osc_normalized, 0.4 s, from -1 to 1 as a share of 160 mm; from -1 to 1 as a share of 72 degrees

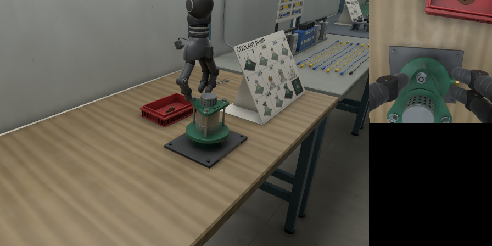R 192 -859 161, 1 0 -100, -95 -32 -1, 61, tips 0 -43 171, 15 41 172, -15 40 172. Base. Camera 707 -111 520, -47 -75 -46, -85 53 0

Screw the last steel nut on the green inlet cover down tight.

[0.083, -0.009, 0.003, 0.000, 0.000, 0.000, 0.57, 0.000, 0.051, -0.040, 0.000, -0.075, -0.005, 0.000, -0.076, -0.007, 0.000, 0.000, 0.000]
